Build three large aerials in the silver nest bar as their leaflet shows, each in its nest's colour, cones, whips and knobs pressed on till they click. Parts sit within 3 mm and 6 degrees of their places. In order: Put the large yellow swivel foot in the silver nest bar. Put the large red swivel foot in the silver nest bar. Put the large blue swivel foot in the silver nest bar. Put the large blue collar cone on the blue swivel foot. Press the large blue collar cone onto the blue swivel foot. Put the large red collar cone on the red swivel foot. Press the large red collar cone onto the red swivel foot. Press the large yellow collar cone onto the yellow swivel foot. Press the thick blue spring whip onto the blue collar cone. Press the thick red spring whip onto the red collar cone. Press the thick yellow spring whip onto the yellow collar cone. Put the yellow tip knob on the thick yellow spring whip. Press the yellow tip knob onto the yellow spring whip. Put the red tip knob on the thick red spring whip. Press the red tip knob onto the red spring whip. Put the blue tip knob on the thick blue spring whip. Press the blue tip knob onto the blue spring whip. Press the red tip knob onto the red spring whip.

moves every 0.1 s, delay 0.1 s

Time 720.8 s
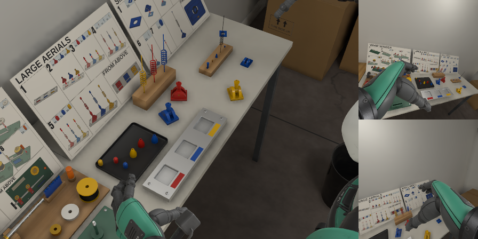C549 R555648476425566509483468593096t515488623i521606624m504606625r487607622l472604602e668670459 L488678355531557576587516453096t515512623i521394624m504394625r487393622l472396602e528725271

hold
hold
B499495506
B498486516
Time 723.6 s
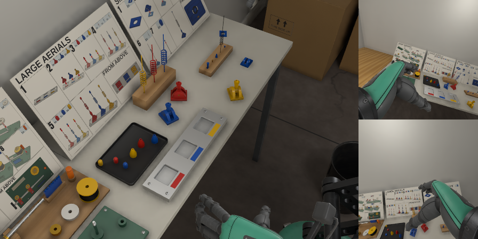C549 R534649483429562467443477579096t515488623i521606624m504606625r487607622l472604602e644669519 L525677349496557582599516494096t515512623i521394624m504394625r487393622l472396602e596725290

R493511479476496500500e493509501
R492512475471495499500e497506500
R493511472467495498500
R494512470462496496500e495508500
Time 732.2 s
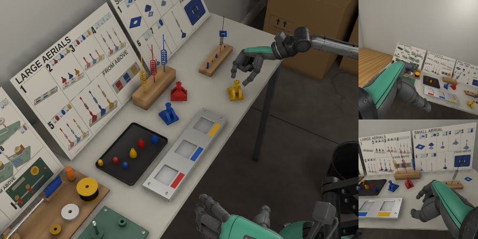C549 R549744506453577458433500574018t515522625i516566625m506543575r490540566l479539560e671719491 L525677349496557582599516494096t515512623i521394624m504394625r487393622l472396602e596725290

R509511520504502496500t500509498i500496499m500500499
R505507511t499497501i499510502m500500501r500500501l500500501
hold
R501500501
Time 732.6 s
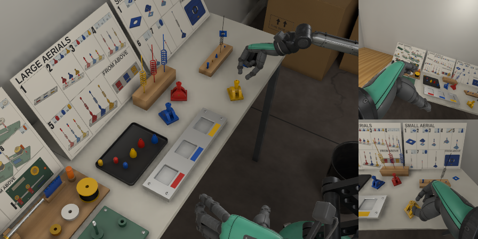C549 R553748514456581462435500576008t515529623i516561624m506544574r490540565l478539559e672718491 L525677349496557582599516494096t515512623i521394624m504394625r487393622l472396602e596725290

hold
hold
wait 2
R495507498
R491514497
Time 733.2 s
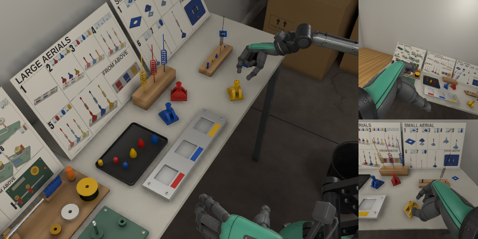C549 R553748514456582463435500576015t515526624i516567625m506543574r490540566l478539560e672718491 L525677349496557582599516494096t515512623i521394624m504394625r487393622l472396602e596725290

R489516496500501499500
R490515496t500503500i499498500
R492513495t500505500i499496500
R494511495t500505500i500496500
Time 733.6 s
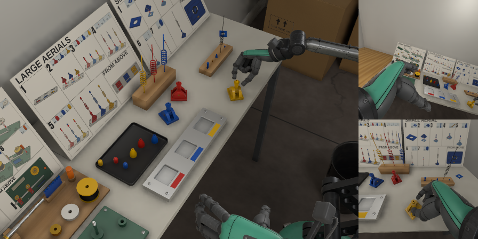C549 R548755513457582463436501577013t515527624i515566625m506543574r490540566l478539560e668721491 L524677349496557582599516494096t515512623i521394624m504394625r487393622l472396602e596725290

R496506496t500505500i500495500
Rt500504500i500495500
Rt500504500i500495500
Rt500504500i501495500
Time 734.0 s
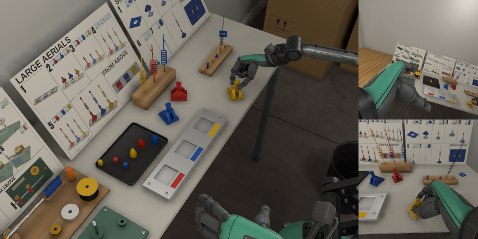C549 R547757511456582463436501577004t515533624i515561625m506543574r490540566l478539560e667722491 L525677349496557582599516494096t515512623i521394624m504394625r487393622l472396602e596725290

Rt500504500i501495500
Rt500502499i500497499
Rt501507497i501493497m500500498r500500498l501500498
Rt501512495i502489495m500500497r500500497
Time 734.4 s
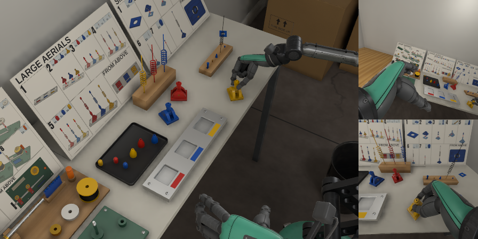C549 R547757511456582463436501577002t515534625i516558626m506543574r490540566l478539560e667722491 L525677349496557582599516494096t515512623i521394624m504394625r487393622l472396602e596725290

R500500500t501513496i502489496l501500497
Rm500500497r500500497
R500499500t501511497m500500497r500500497l501500497
R500493500t501509497i501490497m500500497
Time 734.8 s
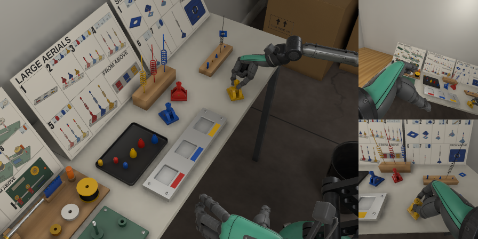C549 R547757511456582463436501577000t515536624i516558625m506544571r490540562l479539557e667722490 L525677349496557582599516494096t515512623i521394624m504394625r487393622l472396602e596725290

R499486499i501491497m500500497r500500497l500500498e501496505
R495482494501503500500t501508498m500500497l500500498e497500503
R490482487501507499500m500500497r500501497l500500498
R483481480501511499500t501508498i501492497m500500497l500501498
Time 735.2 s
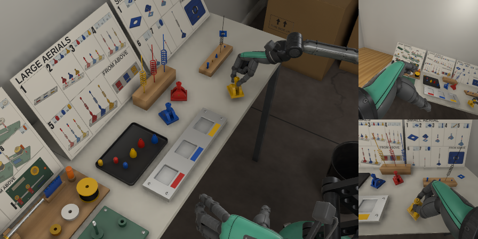C549 R546752510455582465438500579000t515535624i516558625m506544567r490540559l479540554e665723491 L525677349496557582599516494096t515512623i521394624m504394625r487393622l472396602e596725290

R479482475501514499500m500500497r500501498
R478487472502516498500r500501499l500501499
R478492470502517498500i501493498m500501498l500501499
R478496470502518498500r499501499
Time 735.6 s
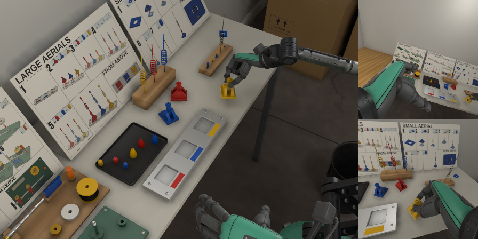C549 R537746500451584476456500590001t515535624i516558625m506544564r490541557l478541552e652731487 L525677349496557582599516494096t515512623i521394624m504394625r487393622l472396602e596725290

R479499470501517498500t502508498r499501499l500501499
R479501470501517498500e456515481
R479503469501517497500e454512478
R478503469501517497500e454510474
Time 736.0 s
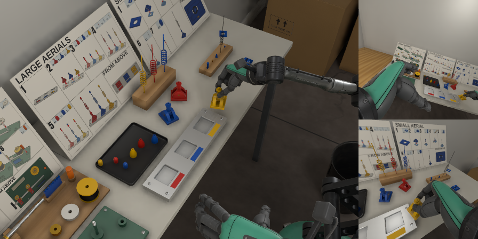C549 R528746488449586491481499598001t516536624i516558625m506545563r490542556l478542551e634738478 L525677349496557582599516494096t515512623i521394624m504394625r487393622l472396602e596725290

R478503469501515498500e456507472
R480504472501513498500e463503475
R484505476501510498500
R490506485
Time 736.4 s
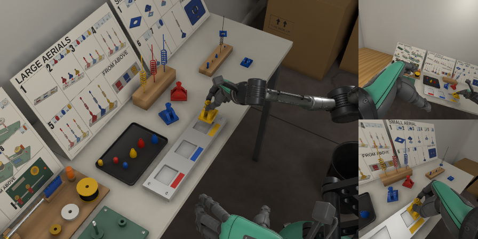C549 R520748476452587503502498600001t516536624i516558625m506545563r490542556l478542551e618740467 L524677349496557582599516494096t515512623i521394624m504394625r487393622l472396602e596725290

R495508493500502500500
R498506498
R500503499
hold
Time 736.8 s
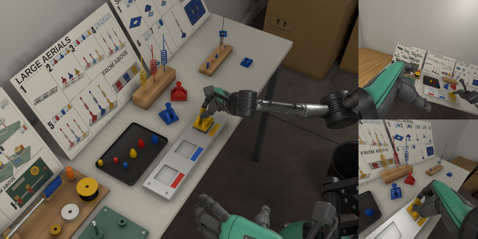C549 R518751473452587505505498600001t516536624i516558625m506545563r490542556l478542551e617740465 L525677349496557582599516494096t515512623i521394624m504394625r487393622l472396602e596725290

hold
hold
R500501501500500499500
R500502502501499497500t500507498r500501500
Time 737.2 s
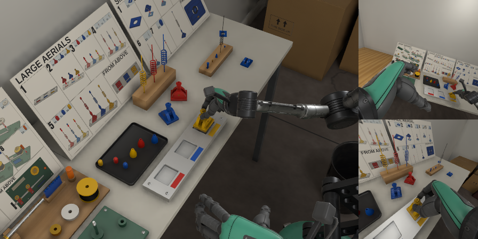C549 R518751473452588505505498600001t516536624i516558625m506545563r490542556l478542551e617740465 L525677349496557582599516494096t515512623i521394624m504394625r487393622l472396602e596725290

R500502502501498497500
R500501501501498497500
R500503500
R500504500
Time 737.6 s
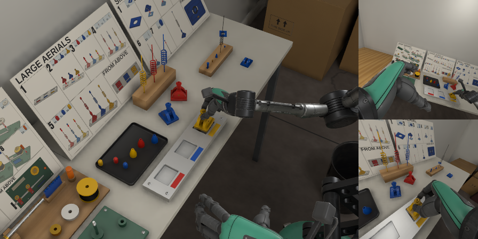C549 R518752473456590505503496600001t515536624i516558625m506545563r490543556l478542551e616740466 L525677349496557582599516494096t515512623i521394624m504394625r487393622l472396602e596725290

R498504500
R497503499500500501500
R499503499500500503500
R502505500499500506500
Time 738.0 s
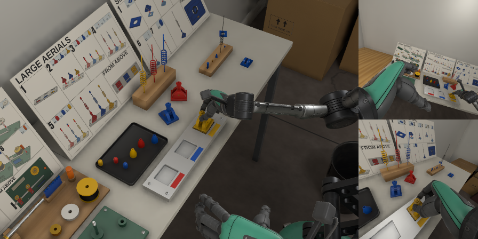C549 R517754473455589505503496600001t515536624i516558625m506545563r490543556l478542551e616740466 L525677349496557582599516494096t515512623i521394624m504394625r487393622l472396602e596725290

R505506501498500507500
R506506501498500506500
R503503501499500504500
hold
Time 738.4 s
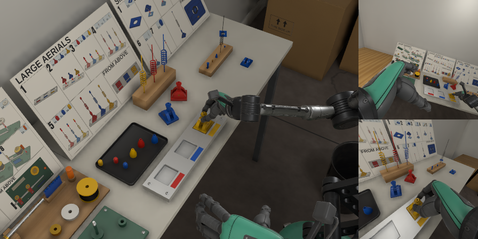C549 R519755474447585503503498600001t515536624i516559625m506545563r490543556l478542551e622741466 L525677349496557582599516494096t515512623i521394624m504394625r487393622l472396602e596725290

hold
Rt500505498i501494498
Rt500502499i500498499
R500500500t500499500i500501500
Rt500498500i500501500
Rt500498500i500502500
R501498500t500497500i500502500
R505492499t500494500i499505500m500500502r500499501l500499501
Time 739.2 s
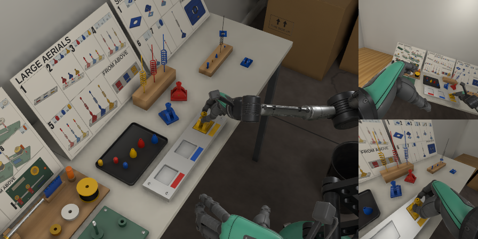C549 R519756474447585503503499600004t515534624i516561625m506545563r490543556l478542551e623742466 L525677349496557582599516494096t515512623i521394624m504394625r487393622l472396602e596725290

R509486500t500493500i499507500m500501504r500499504
R510481502500500501500t500494500i499505500m500499506l501498505
R510479506500500502500t500498500i500502500m500497506r500499507l501499503e504499509
R505481516500500503500t500494500i500505500m500498505l501499506
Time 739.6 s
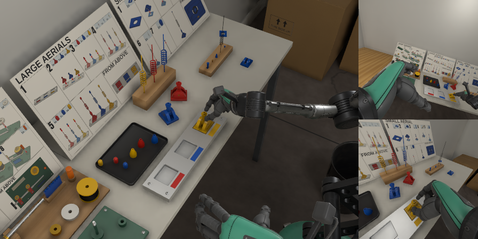C549 R522749474446584503503499600014t515527624i515568625m506544568r490542560l478540554e624741468 L525677349496557582599516494096t515512623i521394624m504394625r487393622l472396602e596725290

R499485527500500504500t500491501i500508500m500500505r500499505
R491493536499499507500r500500502l500499504
R487502542499499508500t500495500r500500501
R486511543500499508500r500500501e510495515
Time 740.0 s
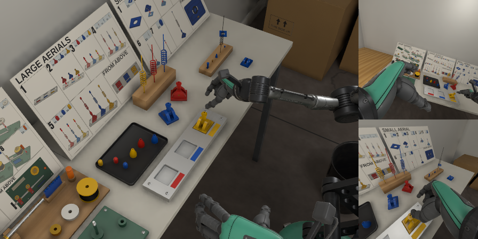C549 R520745486440580502502500600026t515519625i515575626m507544573r490540565l478539559e627740473 L525677349496557582599516494096t515512623i521394624m504394625r487393622l472396602e596725290

R485517543500500509500e509495514
R486519539500500508500e507495511
R488517534500500506500
R490513525500500504500
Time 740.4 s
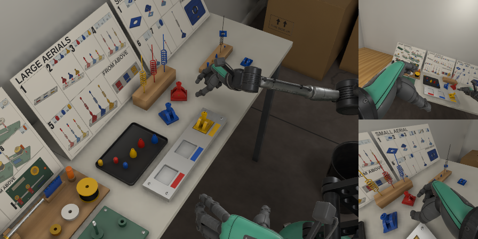C549 R514751503431573501502500600027t515518624i515576626m506544574r490540566l478539560e629738478 L525677349496557582599516494096t515512623i521394624m504394625r487393622l472396602e596725290

R492510516
R496506508
R498502504
hold
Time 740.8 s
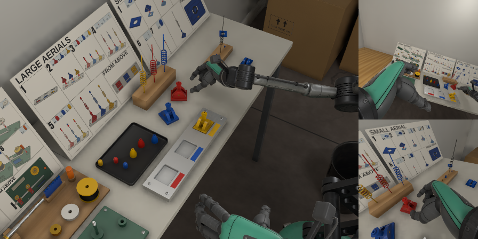C549 R511754509430571501502500600027t515518624i515576626m506544574r490540566l478539560e628737479 L524677349496557582599516494096t515512623i521394624m504394625r487393622l472396602e596725290

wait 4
R500500499
hold
hold
hold
R492506500500499500500
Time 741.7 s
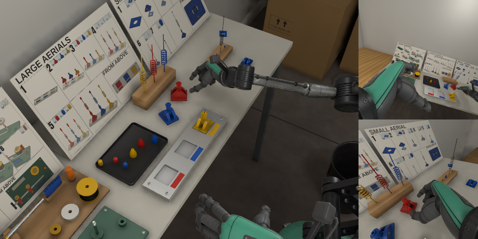C549 R511754509429571501502500600027t515518624i515576626m506544574r490540566l478539560e628737479 L525677349496557582599516494096t515512623i521394624m504394625r487393622l472396602e596725290

R484514501
R481517501
R482516501t500503500i500497500
R484514501t500505500i500494500
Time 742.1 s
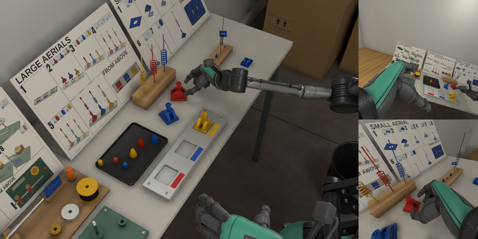C549 R504760509430571500501500600027t515518624i515576626m506544574r490540566l478539560e622737477 L524677349496557582599516494096t515512623i521394624m504394625r487393622l472396602e596725290

R487512500t500505500
R492507500t500504500i500494500
Rt500504500i500494500
Rt500501500i500497500
